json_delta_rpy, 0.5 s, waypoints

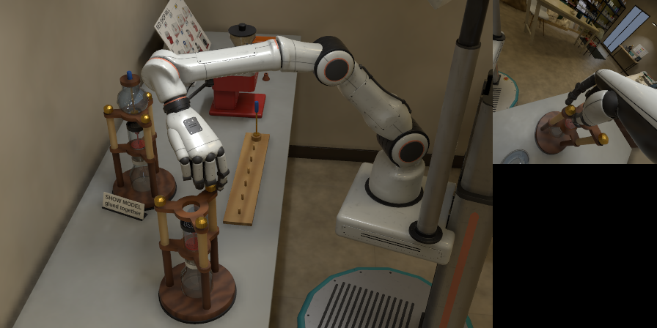R 452 431 331, -5 0 -100, -83 55 5, 1, tips 4 51 177, 41 84 179, 10 63 99, -14 59 88, -30 57 79. Base. Camera -103 1466 1244, 32 -74 -59, -92 -40 -1

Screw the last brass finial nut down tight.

{"arm": {"position": {"x": 0.3, "y": 0.0, "z": 0.0}, "grip": 0.00, "thumb": {"thumb_x": 13.0, "thumb_y": 6.8, "thumb_z": -1.7}, "index": {"index_x": -8.6, "index_y": -9.5, "index_z": -3.2}, "middle": {"middle_x": 0.0, "middle_y": -0.1, "middle_z": 0.0}, "ring": {"ring_x": -0.1, "ring_y": 0.0, "ring_z": -0.3}, "little": {"little_x": 0.4, "little_y": 0.0, "little_z": 0.0}}, "base": {"forward": 0.0, "left": 0.1, "turn_left": 0.0}}
